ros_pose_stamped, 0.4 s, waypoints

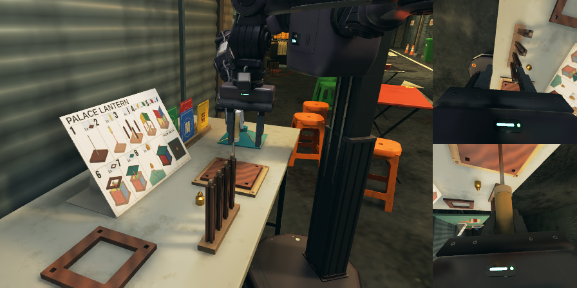R 367 59 985, 14 75 -64, -98 18 -1, 29. L 435 340 1056, 0 0 -100, 87 -50 0, 50. Base. Camera 649 930 1295, -23 -90 -37, -97 24 2
right_pose: {position: {x: 0.3673, y: 0.0591, z: 0.9852}, orientation: {x: -0.581, y: 0.696, z: 0.268, w: 0.326}}
right_gripper: {position: 0.0291}
left_pose: {position: {x: 0.4349, y: 0.3399, z: 1.0558}, orientation: {x: 0.866, y: 0.501, z: -0.001, w: 0.001}}
left_gripper: {position: 0.0499}
base: {forward: 0.0000, left: 0.0000, turn_left: 0.000}

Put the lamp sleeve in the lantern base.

right_pose: {position: {x: 0.3667, y: 0.0588, z: 0.9161}, orientation: {x: -0.581, y: 0.698, z: 0.267, w: 0.323}}
right_gripper: {position: 0.0003}
left_pose: {position: {x: 0.4352, y: 0.3403, z: 1.0554}, orientation: {x: 0.863, y: 0.504, z: -0.002, w: 0.004}}
base: {forward: 0.0008, left: 0.0002, turn_left: 0.000}
